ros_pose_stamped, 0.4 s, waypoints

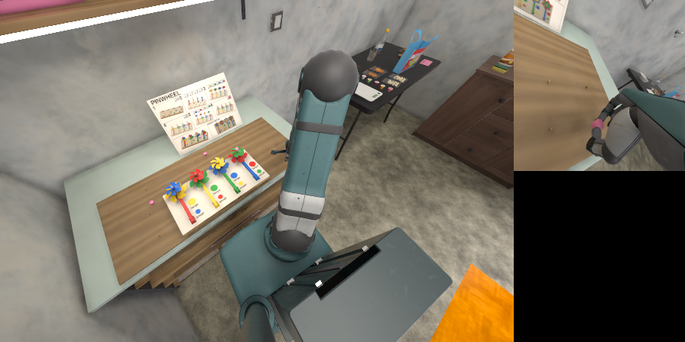R 406 -273 45, 0 0 -100, 77 -64 0, 5, tips 18 32 106, 18 61 108, 6 44 66. Base. Camera 1 138 752, 48 -27 -84, -49 -87 0
pose: {position: {x: 0.4055, y: -0.2730, z: 0.0452}, orientation: {x: 0.906, y: 0.423, z: -0.001, w: 0.001}}
gripper: {position: 0.0052}
thumb: {thumb_x: 0.0181, thumb_y: 0.0319, thumb_z: 0.1063}
index: {index_x: 0.0180, index_y: 0.0607, index_z: 0.1079}
middle: {middle_x: 0.0065, middle_y: 0.0436, middle_z: 0.0661}
base: {forward: 0.0000, left: 0.0000, turn_left: 0.000}

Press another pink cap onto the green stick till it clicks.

pose: {position: {x: 0.4532, y: -0.1323, z: 0.0848}, orientation: {x: 0.823, y: 0.568, z: 0.000, w: -0.002}}
gripper: {position: 0.0016}
thumb: {thumb_x: 0.0182, thumb_y: 0.0336, thumb_z: 0.1054}
index: {index_x: 0.0181, index_y: 0.0579, index_z: 0.1065}
middle: {middle_x: 0.0064, middle_y: 0.0436, middle_z: 0.0666}
